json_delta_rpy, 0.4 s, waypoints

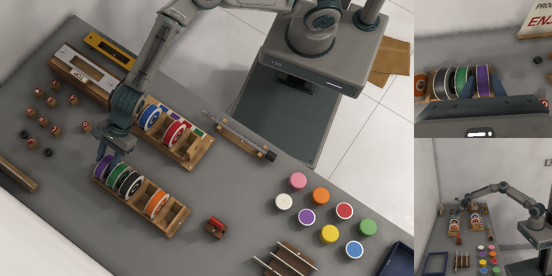R 721 -391 89, 59 -13 -80, -22 -98 0, 37. Camera 1047 51 1437, -35 -14 -93, -40 92 1

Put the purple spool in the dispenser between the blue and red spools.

{"arm": {"position": {"x": -3.4, "y": 0.7, "z": 11.8}, "grip": 0.00}}
